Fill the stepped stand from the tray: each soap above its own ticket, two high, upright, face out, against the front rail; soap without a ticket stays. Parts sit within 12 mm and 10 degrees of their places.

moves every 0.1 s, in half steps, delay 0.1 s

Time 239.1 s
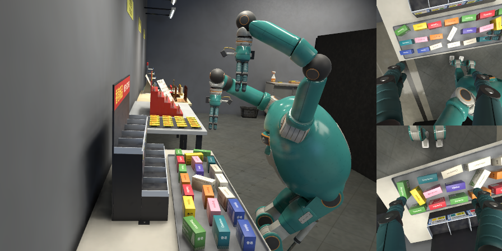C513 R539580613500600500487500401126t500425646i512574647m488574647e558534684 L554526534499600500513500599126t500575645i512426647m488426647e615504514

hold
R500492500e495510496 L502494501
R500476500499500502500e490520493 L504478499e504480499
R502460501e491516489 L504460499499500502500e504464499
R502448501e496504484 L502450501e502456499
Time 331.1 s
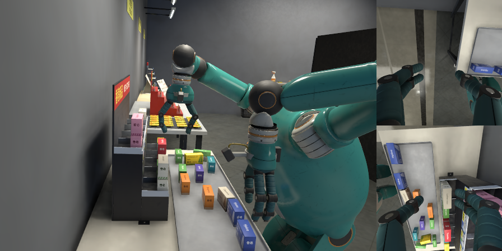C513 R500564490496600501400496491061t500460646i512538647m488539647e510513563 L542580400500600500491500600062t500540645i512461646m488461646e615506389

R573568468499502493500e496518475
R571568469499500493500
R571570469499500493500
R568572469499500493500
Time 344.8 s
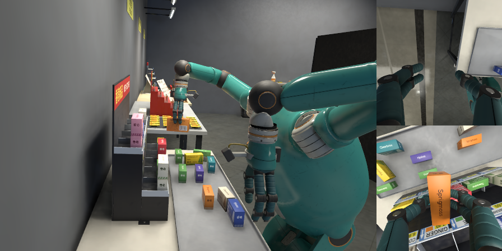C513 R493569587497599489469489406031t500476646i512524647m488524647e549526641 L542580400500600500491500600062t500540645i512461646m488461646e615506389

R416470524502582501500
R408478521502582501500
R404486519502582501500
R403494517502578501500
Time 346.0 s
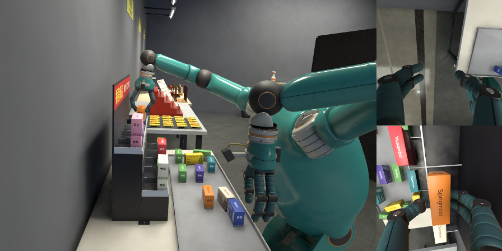C513 R452563596490599499401490491031t500476646i512524647m488524647e525527623 L542580400500600500491500600062t500540645i512461646m488461646e615506389

R501528494m500494498
R503534495503498499500t500507498i500495499
R503532499m500495499
R503524499t500506498i500496499
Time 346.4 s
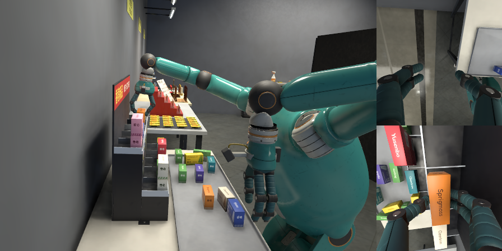C513 R453569595490599500401490489032t500475646i512524647m488524647e525529624 L542580400500600500491500600062t500540645i512461646m488461646e615506389

R503514499
hold
hold
R500500500m500495499
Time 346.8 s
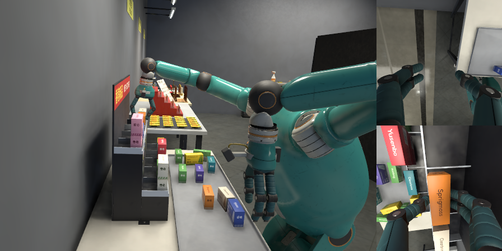C513 R453572595490599500401490489032t500475646i512525647m488524647e525530624 L542580400500600500491500600062t500540645i512461646m488461646e615506389

hold
Rt500504499i500497499m500497499
Rt500501500i500499500m500499500
R500498500t500499500i500501500m500501500
R500496500t500498500i500502500m500502500
R500494500t500497500i500504500m500504500
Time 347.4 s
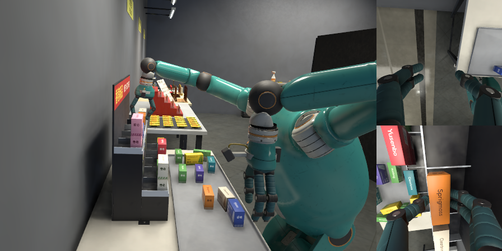C513 R453572595490599500401490489035t500473646i512526647m488526647e525530624 L542580400500600500491500600062t500540645i512461646m488461646e615506389

R500478500t500496500i500505500m500505500
R502458501t500489500i500511500m500511500
R505438503t500488500i500511500m500511500
R514432508500502500500
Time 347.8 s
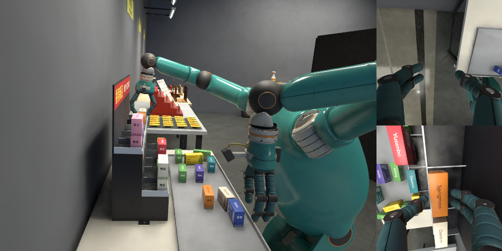C513 R453563596490599500401490489052t500465646i512534647m488534647e525527623 L542580400500600500491500600062t500540645i512461646m488461646e615506389

R533454523500510500500
R555490540500520500500e550490546
R575524554500530500500e573500566
R584546559500538500500e589506571
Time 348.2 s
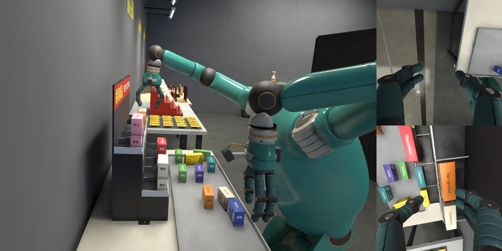C513 R464560603489599502401489503061t500460646i512539647m488539647e535525632 L542580400500600500491500600062t500540645i512461646m488461646e615506389

R584562559498542499500
R579570559498546499500
R573572557498548499500
R570578555498548499500
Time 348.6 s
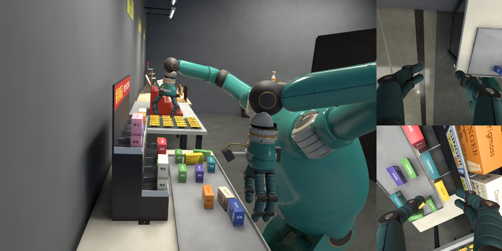C513 R482574616490599505408489537061t500460646i512539647m488539647e555526644 L542580400500600500491500600062t500540645i512461646m488461646e615507389

R565582555498548499500
R563584556498550499500
R561584555500550500500
R559586554500550500500
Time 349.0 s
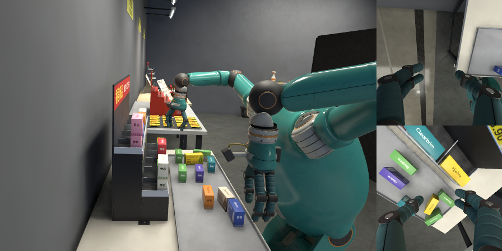C513 R496593628493599507428490568061t500460646i512539647m488539647e571525648 L542580400500600500491500600062t500540645i512461646m488461646e615507389

R559586554499548502500
R561586555499544502500
R562582553500540500500
R561574551498536499500
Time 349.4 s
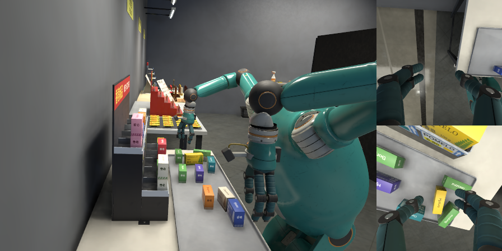C513 R510612640495599509455489589061t500460646i512539647m488539647e579523648 L542580400500600500491500600062t500540645i512461646m488461646e615507389

R553556544500528500500e525498500
R543540533500520500500
R522520517500510500500
R508506507
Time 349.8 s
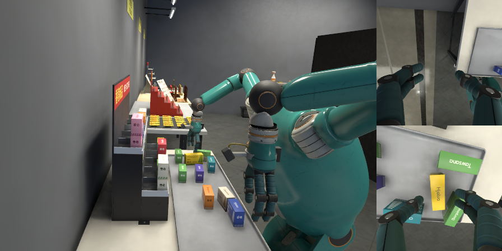C513 R519621647496599509469490595061t500460646i512539647m488539647e583522648 L542580400500600500491500600062t500540645i512461646m488461646e615507389

hold
hold
R501514498500500500500t500504500i500496500m500496500
R501530498t500505500i500495500m500495500
R501540498500502500500
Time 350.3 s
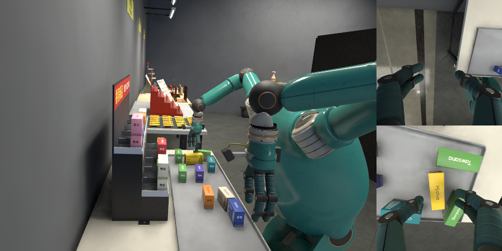C513 R519623647497599510469490595059t500461646i512538647m488537647e582523648 L542580400500600500491500600062t500540645i512461646m488461646e615507389

R503542499t500505500i500495500m500494500
R503538499t500505500i500495500m500494500
R501530498t500506500i500494500m500494500
R498520499t500506500i500494500m500494500
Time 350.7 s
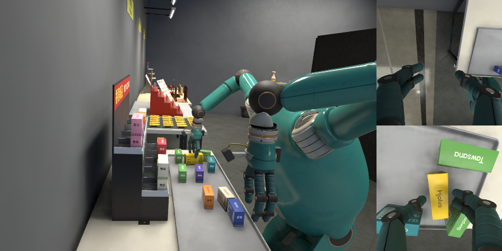C513 R520631647497599510470490595047t500467646i512532647m488531647e577525648 L542580400500600500491500600062t500540645i512461646m488461646e615507389

R500510500t500506500i500494500m500494500
R500504500t500506500i500494500m500494500
Rt500506500i500494500m500494500
Rt500506500i500494500m500497500
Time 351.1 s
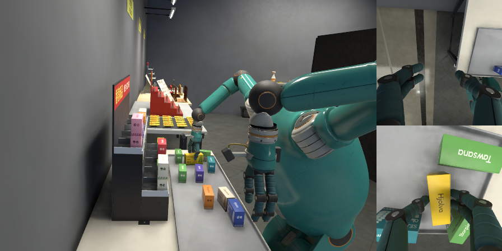C513 R520634647497599510470490595034t500474646i512525647m488525647e576525648 L542580400500600500491500600062t500540645i512461646m488461646e615507389

Rt500503499i500498499m500497499
R500496500t500506498i500496498m500495498
R500478500t500509496i500493497m500492497
R500450500500496500500t500510497
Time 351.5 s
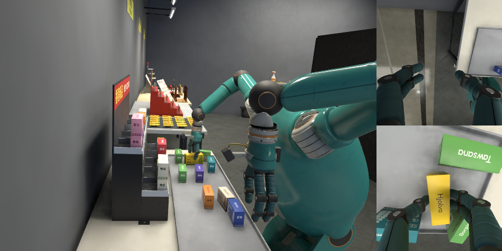C513 R520632647497599510470490595032t500475646i512524647m488524647e578525648 L542580400500600500491500600062t500540645i512461646m488461646e615507389

R501420498500478500500t500510497i500493498m500492498
R498402495500458500500e559480494
R493400487500442500500e553488495
R485408478500434500500e534494496
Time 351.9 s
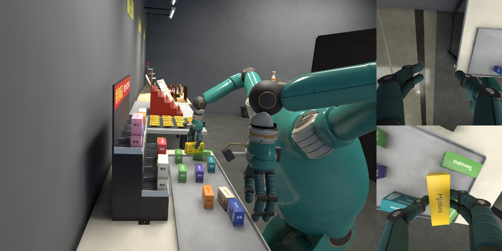C513 R519612646494599508445490583031t500475646i512524646m488524647e589521647 L542580400500600500491500600062t500540645i512461646m488461646e615506389

R465422469501430498500e500502500
R444436461501428498500e472510505
R425450458500426500500e448516507
R417460460500426500500
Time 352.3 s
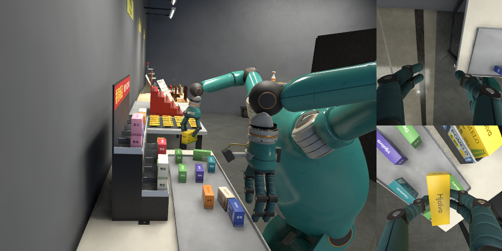C513 R508598638491599504410490543031t500475646i512524646m488524647e584522648 L542580400500600500491500600062t500540645i512461646m488461646e615506389

R410466461500426500500
R404470462500432500500
R400476466500450500500
R401484472499470502500
